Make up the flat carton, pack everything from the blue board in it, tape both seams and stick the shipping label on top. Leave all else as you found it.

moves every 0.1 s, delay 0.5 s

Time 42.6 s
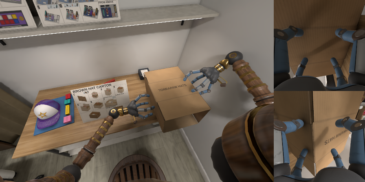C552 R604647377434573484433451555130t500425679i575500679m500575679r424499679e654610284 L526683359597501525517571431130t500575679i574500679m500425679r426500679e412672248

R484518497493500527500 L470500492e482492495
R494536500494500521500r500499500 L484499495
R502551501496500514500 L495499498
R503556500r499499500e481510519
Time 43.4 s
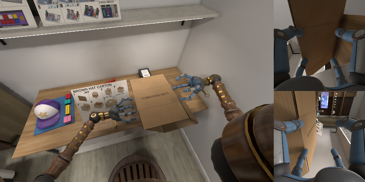C552 R582652373403506476479429567130t500426679i575500679m500575679r426501679e635638287 L493682351597501525517571431130t500575679i574500679m500425679r426500679e389665237

Rt500441510r463475505 Li512494501m507496501
Rt500453501r471484500 L503497501i512494501m507495500
Rt500461498r475486499 Li511494501
Rt500461497r474487498 Li511493501m506494500
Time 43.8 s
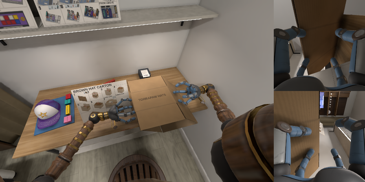C551 R586671375403499476484428568097t500459671i575500679m500575679r446518675e629640296 L492684352597500525518571432128t500575679i568503678m495427678r426500679e390665238

Rt500462496r475488498 Li511492500
R492508495499500500500t500463496r476489498e497501499 Li511491500m504493500
R492502497499500497500 Li511491500m504492500
R492496498500501493500r477490498 Li511490500m504491500
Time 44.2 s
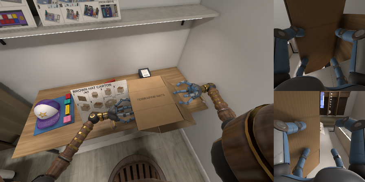C552 R588668375403499476484429568122t500433678i575500679m500575679r432502679e630639295 L491684351597499525518571432128t500575679i571503678m499427679r426500679e390665236

R490496497502501488500t500472497
R489501496503501485500t500480497r482494498 Li510492500m501493501
R493508497504501484500t500489498r485495498 Li508493500
R500515498504500483500t500496499r488496499e511491493 Li508495500m499496500
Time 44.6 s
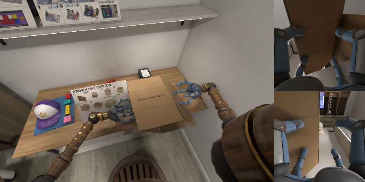C552 R588667375403500476483428568129t500426678i575500679m500575679r426499679e630638295 L491684351597499525518571432127t500575679i573503679m501428679r426500679e390665236

R507520500504500483500t500501500r489497499e512488497 Li507496500m498497500
R513523502504500482500t500510502r492497500 Li506497500m497500500
R517523503504500482500t500518502r494498500 Li504498500m497504500
R519521504504500482500t500517501r500499500 Li502499500m498505500
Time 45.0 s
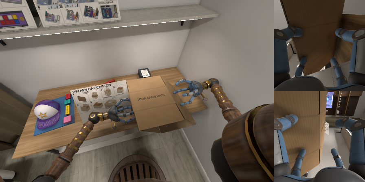C552 R586665375404518476471431566149t500407678i575500679m500575679r418495678e635636290 L491684351597500525518571432132t500575679i577498679m504423679r426500679e390665236

R522519504504500481500r503500501 Li501500500
R526518505504500481500t500505500r510504501e511484502 Li495504500m500502500
R528518506505500481500r512505501e511483502 Li494504500
R530518506505500481500r509504500e509486501 Li494503500
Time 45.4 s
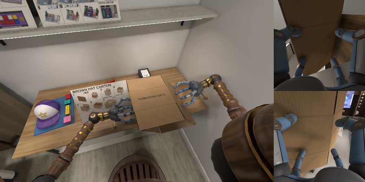C552 R590674376413544479453436561148t500408678i575500679m500575679r413495678e640632287 L492684351597500525517571432135t500575679i580496679m502420679r426500679e390665236

R530519507505500482500r505502500e507489501 Li497502500
R529521507505500482500e506490502
R529522507505500483500e505491502
R529522506504500484500
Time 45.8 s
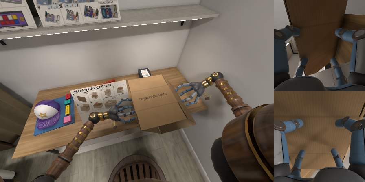C552 R600684378428567482437448558131t500424679i575500679m500575679r416496679e644626287 L492684351597500525517571432131t500575679i581496679m500425679r426500679e389665236

R529522506504500484500
R528522507504500485500
R523519505504501487500
R517515503503501490500
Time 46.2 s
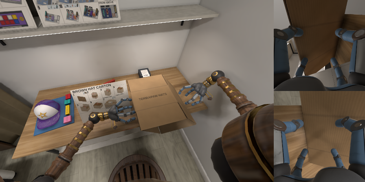C552 R615694382448585487425463555131t500425679i575500679m500575679r425500679e648621287 L492684351597500525517571432131t500575679i575500679m500425679r426500679e389665236

R510508502502500494500
hold
hold
hold
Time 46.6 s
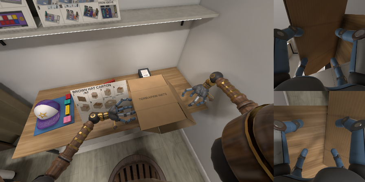C552 R629705385469595491418478553131t500425679i575500679m500575679r425500679e648619288 L492684351597500525518571432131t500575679i575500679m500425679r426500679e389665236

R493500497501500496500 L505503501500501500500
R487503496502500493500 L510505504
R484504496503500492500e501501496 L511504504501501500500
R482502495502500494500e501500498 L509502503501501500500
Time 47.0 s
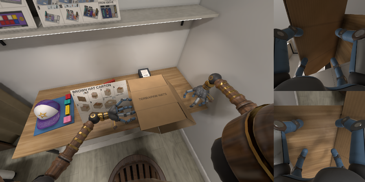C552 R634710386477597494416484552131t500425679i575500679m500575679r425500679e648619288 L492684351597500525517571432131t500575679i575500679m500425679r426500679e389665236

R479500493 L504492501
R475499492 L499483499
R472499492499500502500i500501500 L497480498
R471499492499500503500 L496482498
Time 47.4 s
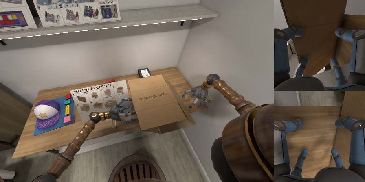C552 R632710386483598495416488552131t500425679i575500679m500575679r425500679e648620287 L494685352597500524517571431131t500575679i575500679m500425679r426500679e391666238

R471498492499500503500 L497485498
R472497492499499504500e497504501 L497487498
R473497492499499504500 L497489498
R474497492499500504500 L497490498
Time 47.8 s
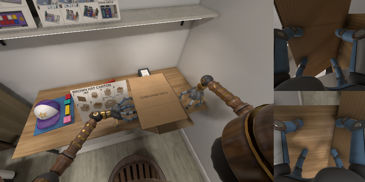C552 R623711384488599497415491552130t500425679i575499679m500574679r425500679e648621284 L496682353597500523516571432130t500575679i575500679m500425679r426500679e392666240

R473497492499500504500 L497492499
R473497493499500505500 L497493499
R474497493498500505500 L497495498
R479495494498500506500 L497497498
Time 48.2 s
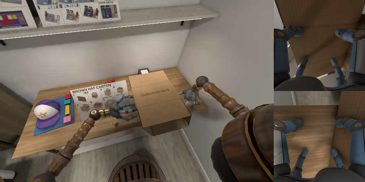C552 R611711381484599496416488552130t500425679i575500679m500574679r425500679e647624283 L495675352597500523516571432130t500575679i575500679m500425679r426500679e389664239

R488490496497500511500 L498500498
R497486498496500517500 L499503499
R500484499495500520500e498502502 L500506499
R500484499495500521500 L500507499
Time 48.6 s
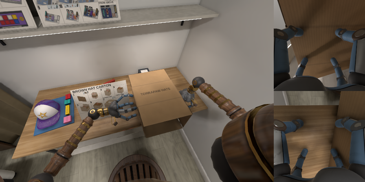C552 R599710378478597494417484553130t500425679i575500679m500574679r425500679e645627283 L494672352597500523516571432130t500575679i575500679m500425679r426500679e387664239

R499486499495500521500 L499507499e501500503
R497488498495500521500 L499507499
R495488498495500521500 L499508498
R494487498494500521500 L499508498
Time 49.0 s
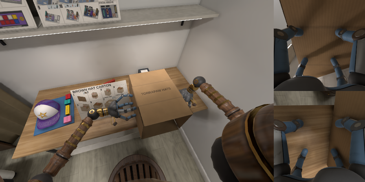C552 R593706376462592490420473554130t500425679i575500679m500575679r425500679e644630282 L494672352597500523516571432130t500575679i575500679m500425679r426500679e387664239

R494487498494500521500 L499507499
R493488497495500521500 L499507499
R492489497495500521500e487506516 L500506499
R491488497495500521500e487504518 L500506499r499501500
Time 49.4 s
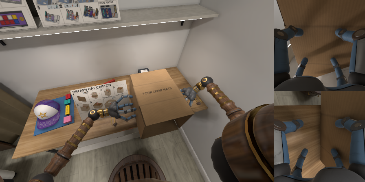C552 R591699376435574484432453557130t500425679i575500679m500575679r425500679e641632284 L494675352597500523516571432130t500575679i575500679m500425679r426500679e388664239

R490487497494499521500e482506518 L500506499
R489487496494499520500e481508517 L500506499
R490488496495500518500i501501499e483507514 L500505499r498502501
R491489496496500515500e485506512 L501503499
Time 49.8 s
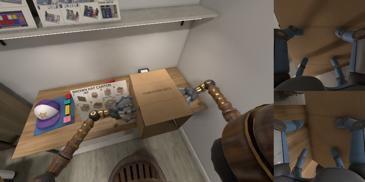C552 R588693375415548479451438561130t500425679i574500679m500574679r425500679e635637288 L494679352597500523516571432130t500575679i575500679m500425679r426499679e389665239

R490493496498500510500e489506507 L504502499r497502501
R490496497499499505500e493505503 L507501500
R493498497i500499501e496502502
R493499497
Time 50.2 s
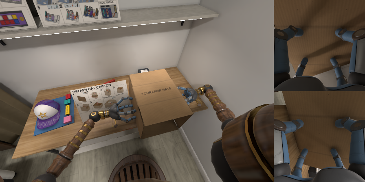C552 R585686374404517477472431566129t500425679i574500679m500574679r425500679e629639295 L493682352597500523516571432130t500575679i575500679m500425679r427499678e390665238

L505499499i498499500r497501500
hold
R493498497r501500500 L506497499i497499500
R493487497m502502500 L505487499
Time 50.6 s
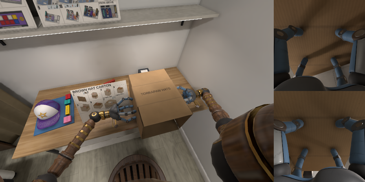C552 R582683374403499477484429569130t500425679i575501678m499574679r425500679e625642297 L494683353597500524516571432130t500575679i576500679m500425679r426500679e391666239

R493475498499499499500 L505474499499501500500r498500501
R494463498496499498500e510497488 L506461499495501499500i498498501
R494455498491499497500e514493489 L506454499490501497500
R493455500483499495500r501500501e514490493 L505453501483500495500m502500500e477486516
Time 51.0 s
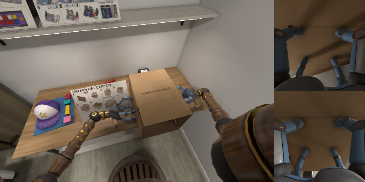C552 R582683374403499477484430569130t500425679i575500679m500574679r425500679e624642297 L494683353597500524517571432130t500575679i576500678m500425679r425501679e391666239

R492459503477499494500e513488499 L504457504477500494500m502500500r501500500e475483521
R492464505475499493500e512486503 L504463506475500493500i500497502r501499500e478483523
R491469506475499493500r502500501e511485506 L503468508474500493500i501497502r502499500
R491476506475499493500m501501501e510484509 L503474509474500493500
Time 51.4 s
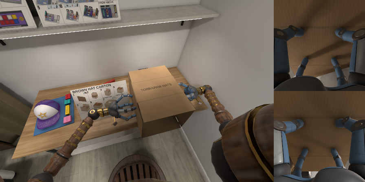C552 R582670374403499477483434573130t500425679i575500679m500575678r425500678e627642293 L494671353597500523517567428130t500575679i574501678m498425679r423500679e387664239

R491481507475498493500e508484512 L503479509474500493500i502497501r503499500
R490486507474498493500e506485513 L503485509474499493500
R490489507474499493500i501498501e504486513 L503489509474499494500m499500500r503499501
R490492506475498494500m501500501e502486514 L503492509474500494500
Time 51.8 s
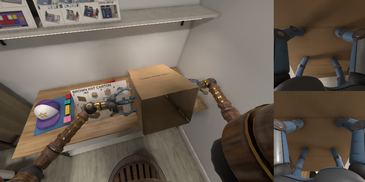C552 R582653377403500477479464591131t500425679i575501679m500575678r425500679e634637290 L494654355597500523521537409130t500575679i573501679m500425679r423501679e376656246

R490495505475498494500i501497501e502487515 L503494509474500494500i501498501
R490499506475498493500r502498500e500488515 L503498509474499494500r502499501
R490503506475498494500m501499500e498489517 L503503508475500494500
R490509505475498494500m501499500 L503510508475500494500
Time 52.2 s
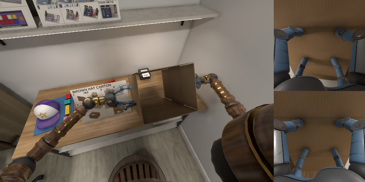C552 R581646381403500478478505597131t500425679i575501679m500576679r425501679e639629294 L493646359597500523523497403130t500575679i574500679m501425679r424500678e368648254

R490515504476498494500r503498500 L503515508476500494500i500499500r501500500
R491519502483498496500m501498501 L504519505482500496500i499499500
R491520500490499498500r503498500 L505520502490500498500
R492518498 L505519500495500500500
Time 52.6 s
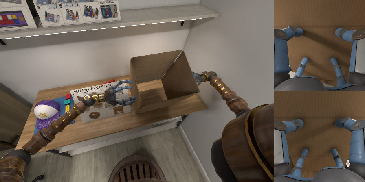C552 R580645385403500478480544588131t500425679i575500679m500576679r425501679e641623298 L492645363597500523520457412130t500575679i576499679m500425679r425499679e363642261

R492514496i500499499e490504510 L505515498i498500501
R492508496m501498500 L506508498
Rr503498501 Li497500501
Rm502497500 Lr500500501
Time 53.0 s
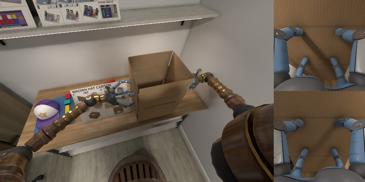C552 R579652388403500477484569570131t500425679i575500679m500576679r425500679e639621304 L491652367597499523516432429130t500575679i576499679m500425679r426500679e364641264

Ri499499500
R494498497r503498501 L504499498i496499500r499500501
R499495498502499501500i499500501m502497500 L497498496e497496503
R505490500507499501500 L489496495502501501500e492494499
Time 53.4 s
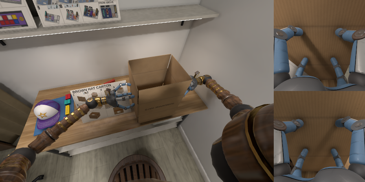C552 R579658388403501477485571569131t500425679i575499679m500576679r425500678e637622306 L491658367597500524517430431130t500575679i577500679m500425679r426500678e366644263

R506480500515499500500i500501500m500499500r500501500 L483488495508501505500i499500500
R503471499522499499500i500501500m499501500r498501500 L484478495514501509500i501501500
R501465499526498499500r498501499e513486494 L490469496520501512500i502501500r500500499
R501463499528497499500e513484496 L496464498524502514500
R501464499528496498500e511485497 L498462499526504516500
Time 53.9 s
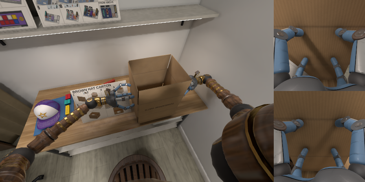C552 R579657389403501477484569571129t500425679i575499679m501574679r427498679e637622306 L490658366597500523516430431130t500575679i573499679m500425679r425500679e365643263

R501464500528496499500e509487498 L499461498526505516500
R501463499527495499500e507487500 L498461498525505515500
R500463498527494499500e507486501 L498461498525506514500
R500463499527493499500i501500500 L497462498525507515500
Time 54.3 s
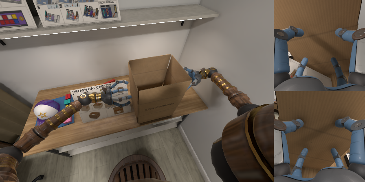C552 R581644389403511476483540590129t500425679i575500679m500574679r426499679e642618304 L485648365597509523524452415130t500575679i574500679m500425679r425500679e358635263

R500464499527492498500 L498462498524508515500e489456520
R499464499527491498500 L499461498524509514500e493458520
R499465498526491499500 L500463499524510514500e495460519
R496470497524490499500 L507467500522510514500e501463524
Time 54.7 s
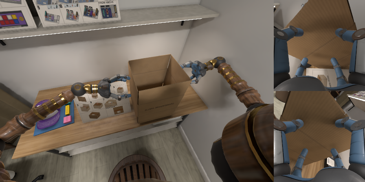C552 R582630389406524477476500597129t500425679i574500679m500574679r425500679e647612301 L485632365595523522524495403130t500575679i575500679m500425679r425500679e348618271

R493475497522490498500 L514472502520510513500e506467527
R491482497517492499500 L516481503516509510500e509474526
R492488497512494499500 L513487503512507507500
R495494498506497500500 L507493501506503504500
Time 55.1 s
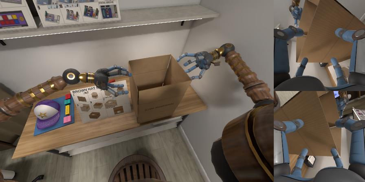C552 R583614389410537478464462585129t500425679i575500679m500574679r425500679e650605301 L484615365591536522508536407130t500575679i575500679m500425679r425500679e343598279

hold
hold
hold
hold
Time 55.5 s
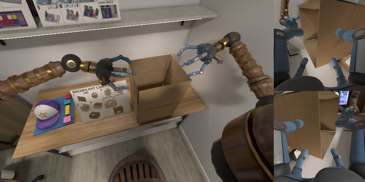C552 R580605389414546479452440564129t500425679i575500679m500574679r425500679e651600303 L490606366586546520486560422130t500575679i575500679m500425679r425500679e344582289

hold
R489497496502501497500 L510497502499501503500
R478495493503501494500 L522496505498502506500
R469497491503501491500e502490503 L531498506498501508500e526463539
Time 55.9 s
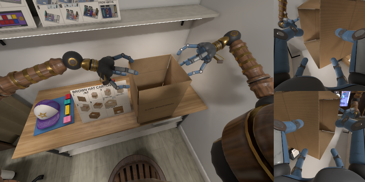C552 R580604389414546479451438561129t500425679i575500679m500574679r425500679e650600303 L491604366586547520483563424130t500575679i575500679m500425679r425500679e345578292

R463502490503500490500e501489505 L536503507498500510500e532456542
R461509488503500490500e498492507 L537509507498499511500e539460540
R462516489502500490500r500501501e496496509 L536516507498499510500r500500501e540470538
R466524490502500490500e495499510 L532524506498500510500e540481535
R471530492502499490500e494502509 L526531505497500510500r500501501e538489530
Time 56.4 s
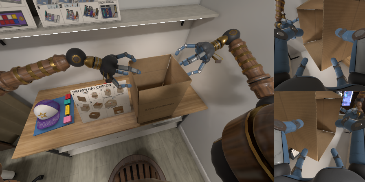C552 R575604388416551480449439560129t500425679i575500679m500574679r425500679e651600303 L496604368584551518480560423130t500575679i575500679m500425679r425500679e349573298

R478535494502499491500r498498501e494505508 L519536503497500509500r499502501e532496525
R485539495502499491500e495506506 L512539501498500509500r498503501e528501521
R493541497502500490500r496497500e496504505 L504541500497500510500r497503501e526502517
R498539498502500488500e497500505 L499541499497500512500t500502500
